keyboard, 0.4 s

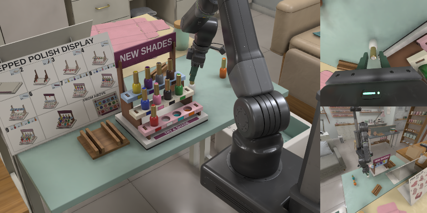R 105 832 1374, -23 97 2, -8 0 -100, 33. Base. Camera 921, -2 58 81, 100 3 0

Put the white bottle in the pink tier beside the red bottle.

> x20
